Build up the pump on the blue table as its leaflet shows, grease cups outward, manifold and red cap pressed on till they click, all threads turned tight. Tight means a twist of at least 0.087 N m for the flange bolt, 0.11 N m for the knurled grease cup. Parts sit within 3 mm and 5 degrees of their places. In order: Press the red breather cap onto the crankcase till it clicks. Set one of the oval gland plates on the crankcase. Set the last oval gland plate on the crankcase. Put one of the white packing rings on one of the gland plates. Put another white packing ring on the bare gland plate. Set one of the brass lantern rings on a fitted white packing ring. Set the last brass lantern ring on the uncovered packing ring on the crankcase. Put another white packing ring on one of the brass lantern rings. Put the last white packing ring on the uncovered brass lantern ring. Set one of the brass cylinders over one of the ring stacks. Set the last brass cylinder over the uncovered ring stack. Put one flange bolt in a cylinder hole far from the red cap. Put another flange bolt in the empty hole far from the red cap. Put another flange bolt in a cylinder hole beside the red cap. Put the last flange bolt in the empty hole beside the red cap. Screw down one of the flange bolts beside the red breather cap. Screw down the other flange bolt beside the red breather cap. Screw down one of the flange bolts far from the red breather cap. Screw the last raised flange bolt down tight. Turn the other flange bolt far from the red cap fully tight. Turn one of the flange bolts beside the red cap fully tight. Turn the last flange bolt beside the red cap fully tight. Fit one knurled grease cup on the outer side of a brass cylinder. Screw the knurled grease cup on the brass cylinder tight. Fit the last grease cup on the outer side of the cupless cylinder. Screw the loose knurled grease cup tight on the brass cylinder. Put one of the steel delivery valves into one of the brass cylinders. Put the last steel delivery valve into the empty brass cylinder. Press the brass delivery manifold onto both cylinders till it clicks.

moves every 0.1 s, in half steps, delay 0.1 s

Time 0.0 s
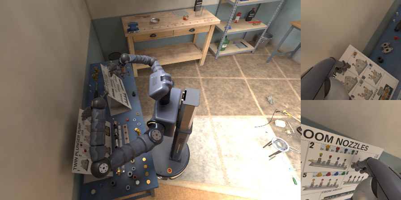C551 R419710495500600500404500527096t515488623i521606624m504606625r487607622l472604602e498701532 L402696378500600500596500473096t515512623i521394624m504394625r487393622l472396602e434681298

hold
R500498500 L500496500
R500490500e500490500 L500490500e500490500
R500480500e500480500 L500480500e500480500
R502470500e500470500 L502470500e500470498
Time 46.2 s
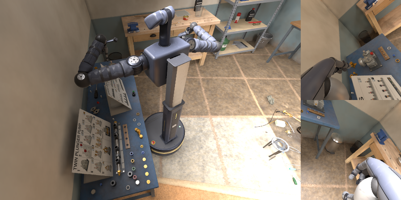C551 R573704613501600500414500551018t515524624i515570625m506543574r490541566l479539559e636672537 L403667508494600500537502407096t515512623i521394624m504394625r487393622l472396602e393644412

L502504498505500495500e507500486
L499504494505498495500e509502482
L496504491503498495500e509502482
L493504487503496493500e493606526
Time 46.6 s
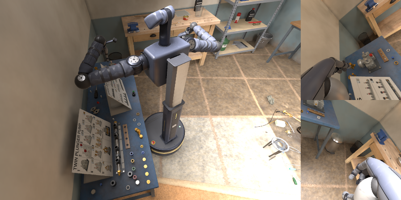C551 R573704613501600500414500551018t515524624i515570625m506543574r490541566l479539559e635672537 L403668507498600503538503408096t515512623i521394624m504394625r487393622l472396602e394644408

L489506484503494493500e493628534
L485508477505490493500e511554483
L484510473506488491500e515550474
L484516471506488489500
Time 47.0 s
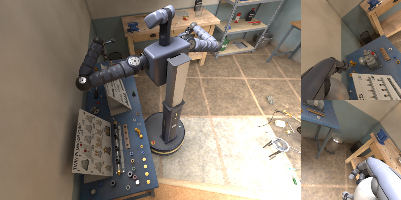C551 R573704613501600500414500551018t515524624i515570625m506543574r490541566l479539559e635672537 L400668504499600504543504410096t515512623i521394624m504394625r487393622l472396602e396647405

Re500500500 L481516467504486491500e506654531
L479510466501488496500e506632531
L479508468499488496500e507600525
L481506465499486496500e515560503
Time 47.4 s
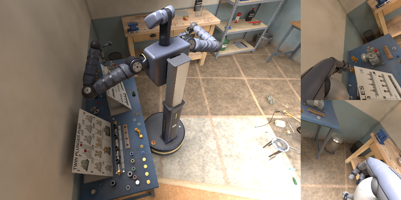C551 R573704613501600500414500551018t515524624i515570625m506543574r490541566l479539559e636672537 L396671497503600506551504414096t515512623i521394624m504394625r487393622l472396602e399667405

L480506461498486498500e520520478
L481504459496486501500e520502469
L482502461496488501500e519500472
L482500463496488503500e519498474
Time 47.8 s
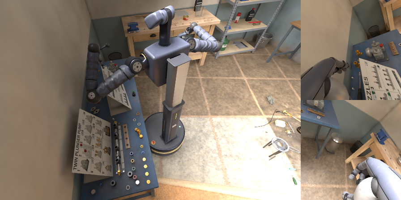C551 R573704613500600500414500551018t515524624i515570625m506543574r490541566l479539559e636672537 L392672488504600505559502420096t515512623i521394624m504394625r487393622l472396602e404670400

L483502465496488503500e521498473
L485500466496488501500e518496476
L487500468496490501500e516494478
L488498470496492503500e514494481
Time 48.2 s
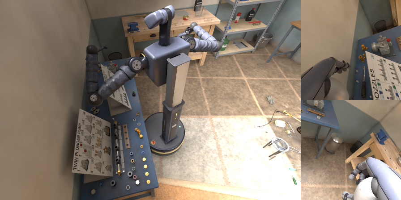C551 R573704613501600500414500551018t515524624i515570625m506543574r490541566l479539559e636672537 L388672481502600503566501425096t515512623i521394624m504394625r487393622l472396602e408669395

L488498474496492503500e514494481
L491498477496492503500e511494485
L494498481496494501500e509496486
L495498485498496500500e507496493
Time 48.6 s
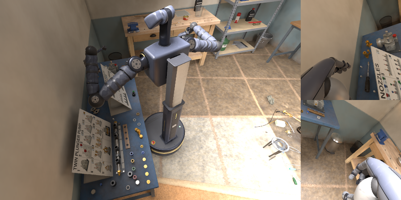C551 R573704613501600500414500551018t515524624i515570625m506543574r490541566l479539559e636672537 L386672476501600501570500429096t515512623i521394624m504394625r487393622l472396602e410668392

L496498489e507498493
L498500492498498500500
L499500496
hold
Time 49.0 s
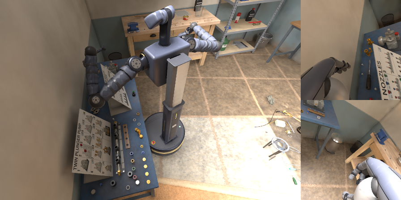C551 R573704613501600500414500551018t515524624i515570625m506543574r490541566l479539559e636672537 L386671474500600500571500430096t515512623i521394624m504394625r487393622l472396602e411668391

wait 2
Li499500500m500508500r500503501
Li497500500m500530494r500525500l501510505
Li495500500m501553474r501555484l504540505
Li495500500m502551453r502559458l507562483
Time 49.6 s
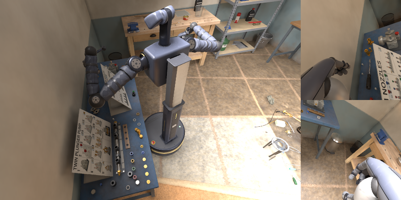C551 R573704613501600500414500551018t515524624i515570625m506543574r490541566l479539559e636672537 L386671474500600500571500430087t515512623i518395624m504426618r488422621l473410608e411668391

Lm502530457r502538446l506552457
Lr501513462l503524456
Lr501501484l500502475
Lr501500496l500499491
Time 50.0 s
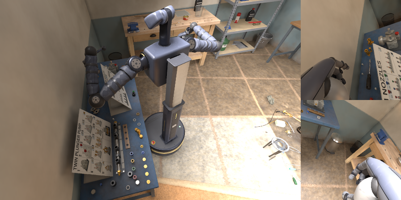C551 R573704613501600500414500551018t515524624i515570625m506543574r490541566l479539559e636672537 L386671474500600500571500430072t515512623i515395624m506456575r490460568l478461564e411668391

Lm500500499l501500496
Lr500500499l501500498
Ll500500499
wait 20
L494518491500498500500t500495502i500510502
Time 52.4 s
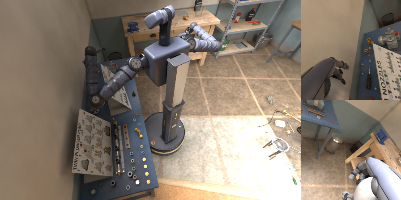C551 R573704613501600500414500551018t515524624i515570625m506543574r490541566l479539559e636672537 L386671474500600500571500430072t515512623i515395624m506456574r490460566l478461560e411668391

L485540479t500488501i500517498
L474568463502496502500i500516497e559548471
L466588452502494502500t500489499i500513489e575558468
L462602445502492500500t500490494i501512484e585556466
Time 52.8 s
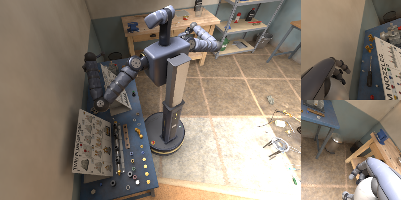C551 R573704613501600500414500551018t515524624i515570625m506543574r490541566l479539559e636672537 L381685467500600501573500432049t515500624i515415620m506456574r490460566l478461560e422676385

L459608441502490500500t500488487i501511487e586546470
L459610441500490502500t501489484i501505493e581538477
L460612443500492502500t501489488i501502499e567504470
L460612443502492502500t499498500i500505499l500500499e549462459
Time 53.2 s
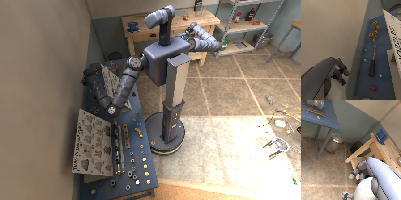C551 R573704613501600500414500551018t515524624i515570625m506543574r490541566l479539559e636671537 L372708455500600502577501437029t516485609i516425607m506456574r490460566l478461560e438683379

L459612439502492502500t500490502i502513497m500500498r500500498l501500498e528434457
L460610443500492502500t500498498i500501500m500501500r499500500l501500500e502426469
L463606448500492502500t500500495m500500501r500500501e489456488
L469598459502494502500m500500501r500500501l500500501e492496502
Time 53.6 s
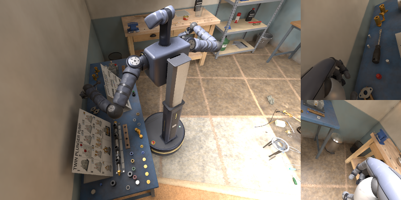C551 R573704613500600500414500551018t515524624i515570625m506543574r490541566l479539559e636672537 L364732443500600502581501441022t516480608i517429607m506457574r490460566l479461560e440670373

L477588470502496502500t500499499i500499501e494520509
L486576482i500499500e494524511
L494562493500498502500
L498546500
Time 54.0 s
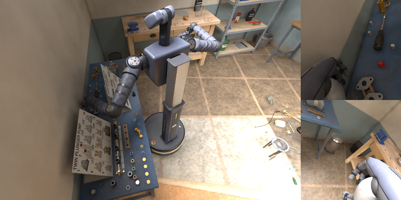C551 R573704613501600500414500551018t515524624i515570625m506543574r490541566l479539559e636671537 L360748439499600503582502443023t516479607i517427607m506456574r490460566l479461560e439675375

L500532500
L500516500
hold
hold
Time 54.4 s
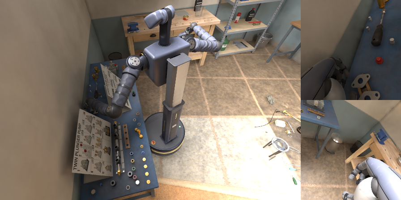C551 R573704613501600500414500551018t515524624i515570625m506543574r490541566l479539559e636671537 L360753439499600503582503443023t516479607i517427607m506456574r490460566l479461560e438676376

hold
L497510513
L493522524498500498500
L493532524
L495538515e491530518
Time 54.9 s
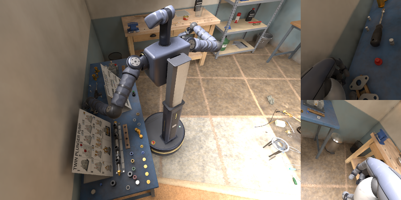C551 R573704613501600500414500551018t515524624i515570625m506543574r490541566l479539559e636671537 L360756442499600502582502443023t516479607i517427607m506456574r490460566l479461560e436680379

L497534507e503534516
L500524502e511530512
L500512500e507518507
hold
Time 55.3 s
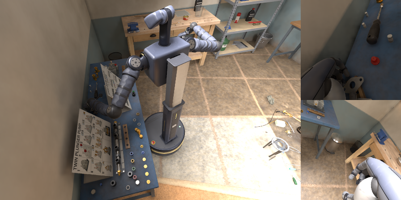C551 R573704613501600500414500551018t515524624i515570625m506543574r490541566l479539559e636672537 L359762443500600502582502443022t516479607i517427607m506456574r490460566l479461560e437685381

hold
hold
Lt501499500i500501500
Lt501496500i500505500
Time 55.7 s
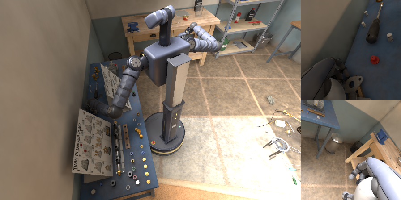C551 R573704613501600500414500551018t515524624i515570625m506543574r490541566l479539559e636672537 L359762443499600502582502443022t516479606i517427607m506456574r490460566l479461560e437685381

hold
Lt500496500i500505500
Lt499500500i500500501
Lt500500499i501502499m500500499r500500499l500500499
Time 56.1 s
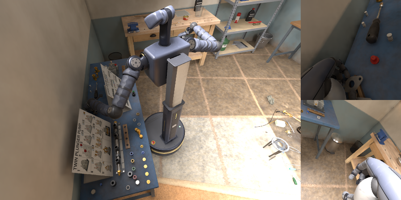C551 R573704613501600500414500551018t515524624i515570625m506543574r490541566l479539559e636672537 L359762443499600502582502443018t517476607i517430608m506456574r490460566l479461560e437685381

Lt500498499i501504498m500500497r500500497l501500497
hold
Lt500496499i500504499m500500497r500500497l501500497
Lt500498499i500503499m500500497r500500497l500500497
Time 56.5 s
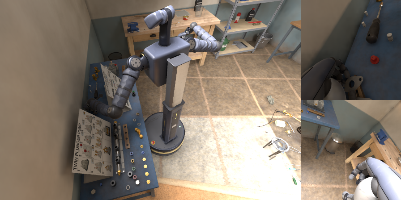C551 R573704613501600500414500551018t515524624i515570625m506543574r490541566l479539559e636672537 L359762443499600502582502443018t517476606i517431607m506456572r490460563l479461557e437685381

Lm500500497
L500500500m500500497r500499498l500499499
L500488500
L500470500
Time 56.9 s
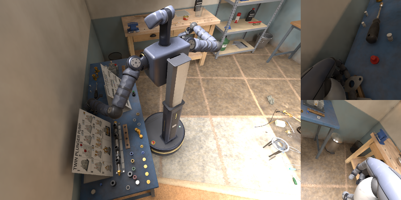C551 R573704613501600500414500551018t515524624i515570625m506543574r490541566l479539559e636672537 L359762443499600502582502443018t517476606i517431608m506456568r490460561l479460555e437685381

L500462502
L500468502
L500480500
hold
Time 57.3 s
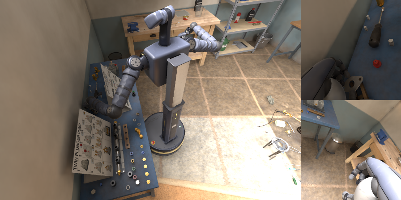C551 R573704613501600500414500551018t515524624i515570625m506543574r490541566l479539559e636672537 L359755443499600502582502443018t517476606i517431608m506456567r490459560l479460555e437682379

hold
L500480500
L500454500e504486491
L500424500e507476486
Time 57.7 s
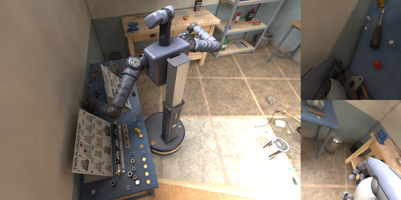C551 R573704613501600500414500551018t515524624i515570625m506543574r490541566l479539559e636672537 L359752443499600502582502443018t517476606i517431608m506456567r490459560l479460555e437680378

L502402500e505466483
L501386506e502460481
L503380516500502500500e495464487
L509382535500506498500t501498499i501504499r500499499l500500499e483468495
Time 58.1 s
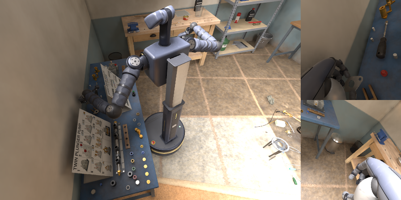C551 R573704613501600500414500551018t515524624i515570625m506543574r490541566l479539559e636672537 L359731444499600502582502443018t517476606i517431608m506456567r490459560l479460555e438673375

L515390554500510498500t501497499m500500499l500499499e468474505
L520402576500514500500i501505498m500499498r500499498l500499498e452476514
L525418591500518500500t500496499r499499498e439476523
L529430602502520498500m500499497r499499498l500499498e429474533
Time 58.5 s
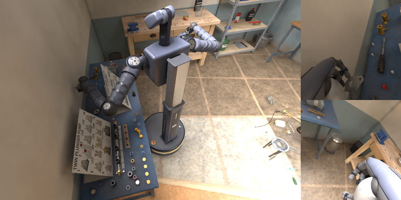C551 R573704613501600500414500551018t515524624i515570625m506543574r490541566l479539559e636672537 L363708457499600502577502436018t517476606i517431608m506456566r490458559l478459553e429668377

L530440608502520498500t500497499i500504499m500500498e423472542
L529444610500518500500t500498499i500503499m500501500l501500500e418466550
L529448612500518500500m500501503r500501502l501501502e418456556
L528454615502520500500e418454570
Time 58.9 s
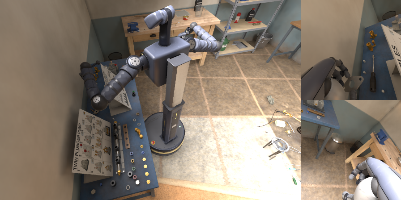C551 R573704613501600500414500551018t515524624i515570625m506543574r490541566l479539559e636672537 L369695480500600502567502426018t517476607i517431608m506456564r490458557l479459552e411660388

L524462618502520500500
L521470620502518500500
L519478623500516500500
L516484625500514500500t501497499i501504499
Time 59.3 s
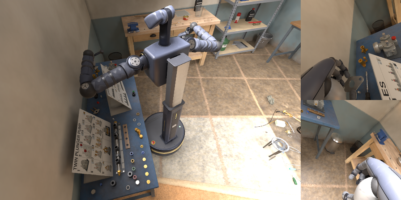C551 R573704613501600500414500551018t515524624i515570625m506543574r490541566l479539559e636671537 L374688505501600503556502418018t517476607i517431608m506456567r490459559l479459554e395647406

L514492626502514500500m500500499r500500499
L512496626502514500500i501505498r500499499l500500499
L510498627502514500500t500496499m500499498r500499498l500499498e473452618
L508500627502514500500m500499498r500499498e483458618
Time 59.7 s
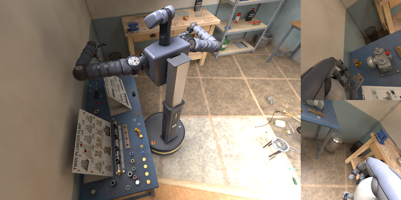C551 R573704613501600500414500551018t515524624i515570625m506543574r490541566l479539559e636672537 L378686532502600502547501412018t518476607i517431608m506456566r490458559l478459553e387635432

L507500625502514502500m500499498r500499498l500499498e493470622
L507500625502514502500m500500498r500499498e501482622
L507502625502514500500e511486620
L507514623502512500500
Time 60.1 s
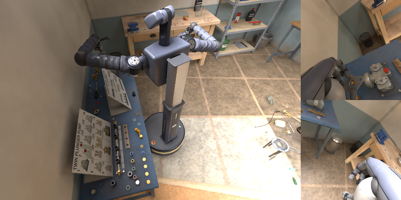C551 R573704613501600500414500551018t515524624i515570625m506543574r490541566l479539559e636672537 L380686559502600502538501407018t517476607i517431608m506455563r490457556l478458551e387630458

L506532617502512502500
L504562599502510502500
L502588577502508502500
L499606545e517554554
